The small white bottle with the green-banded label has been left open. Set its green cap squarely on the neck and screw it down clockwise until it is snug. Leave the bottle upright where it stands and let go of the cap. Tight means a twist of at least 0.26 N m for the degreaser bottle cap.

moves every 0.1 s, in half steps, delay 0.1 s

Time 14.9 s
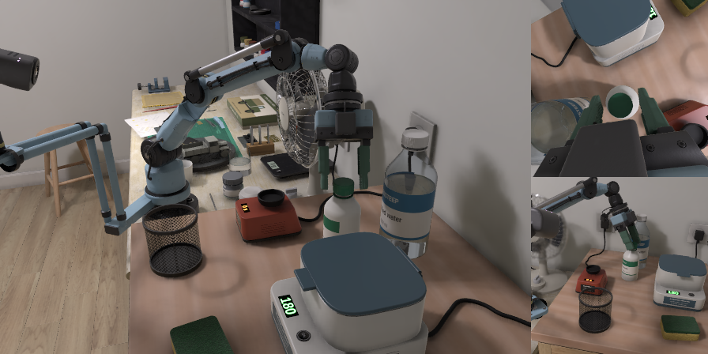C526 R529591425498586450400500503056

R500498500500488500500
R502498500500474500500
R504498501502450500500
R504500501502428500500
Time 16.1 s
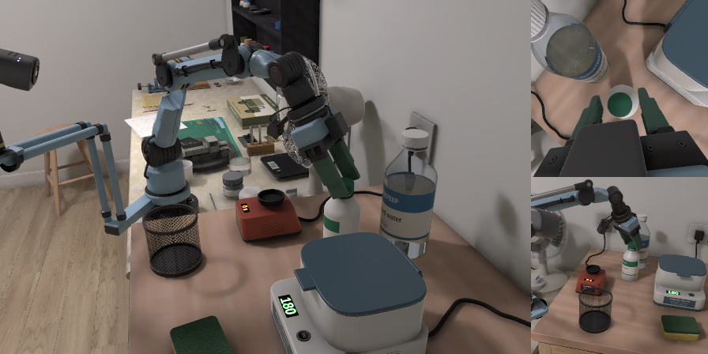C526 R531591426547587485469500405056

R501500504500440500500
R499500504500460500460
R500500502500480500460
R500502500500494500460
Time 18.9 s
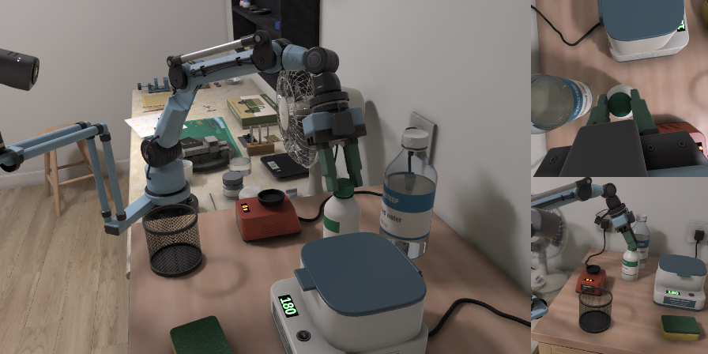C526 R530591425512587452403500476034

R502534492502526500500
R502534492502520500500
R502536492502516500500
R502536492502512500500
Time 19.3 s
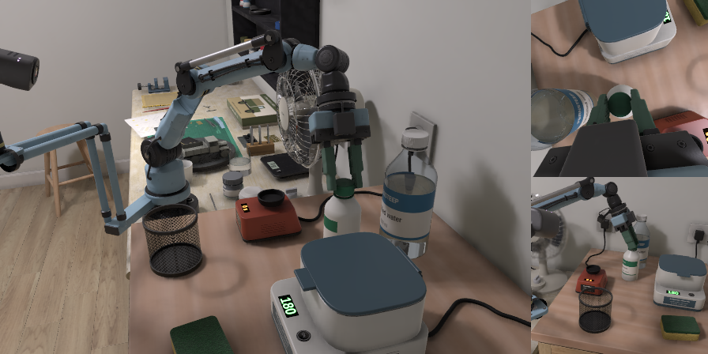C526 R529591425506587450401500488034

R500500500500498500500
hold
hold
hold
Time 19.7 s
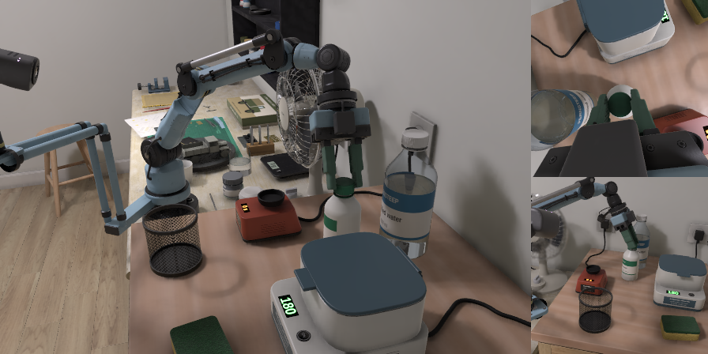C526 R530591425505587450401500489034

hold
R500502500500500500523
hold
hold
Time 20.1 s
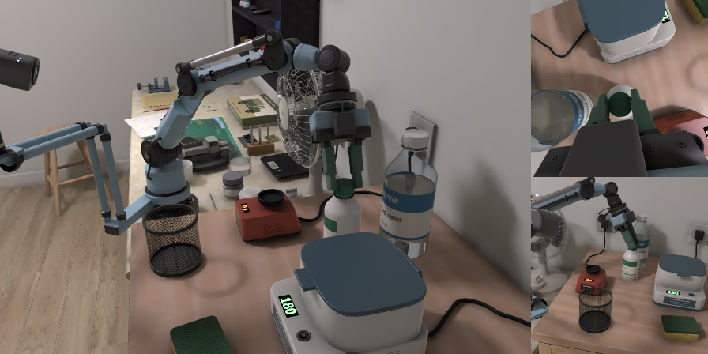C526 R530591425505587450401500489034

hold
hold
hold
hold
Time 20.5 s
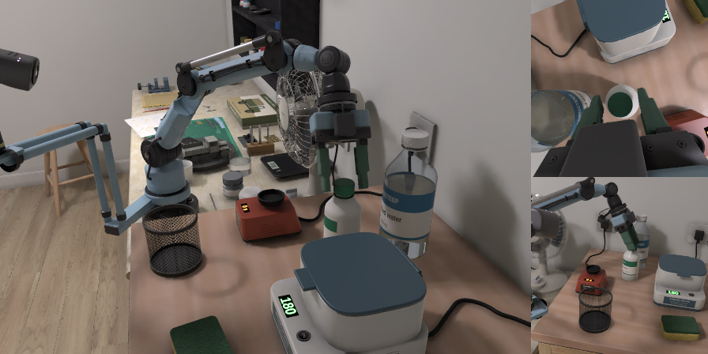C526 R530592425505587450401500489057

R500498500
R500492502
R497482505
R493466515
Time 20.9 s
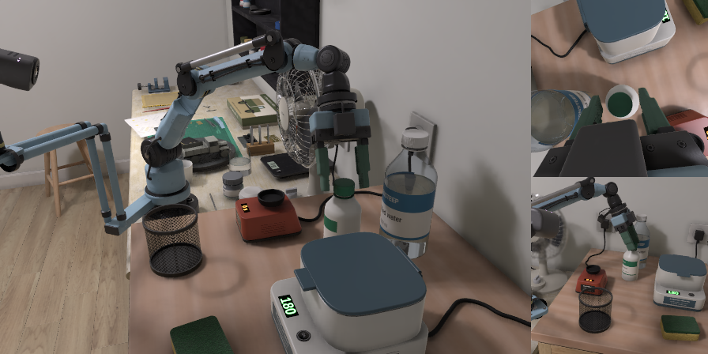C526 R529590425505587450401500489057

R486446528
R480440537
R476446544
R479460543
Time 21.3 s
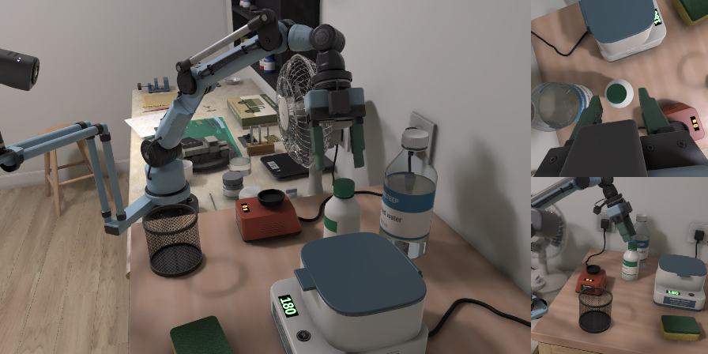C526 R526580431505587450401500489057

R483476533
R490488518
R496496509
hold
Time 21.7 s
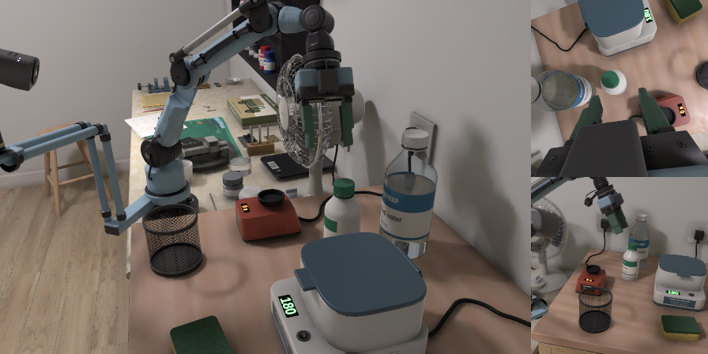C526 R524576437506587450401500489057

hold
hold
hold
hold
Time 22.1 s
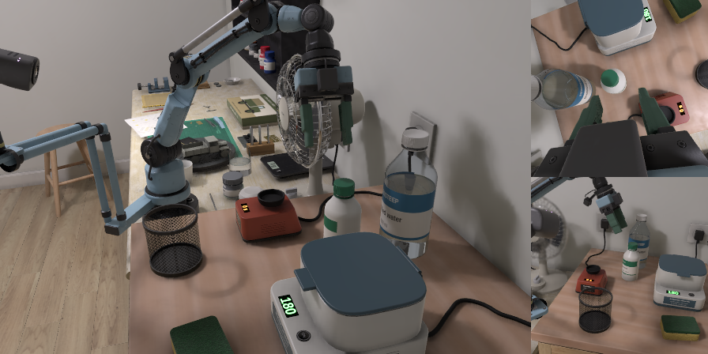C526 R523576437505587450401500489057

hold
hold
hold
hold
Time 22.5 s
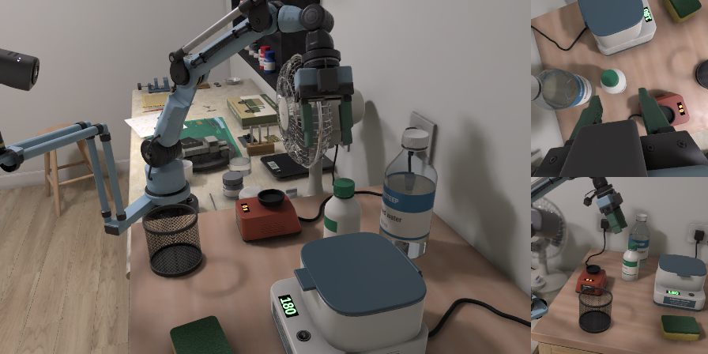C526 R523576437505587450401500489057

done
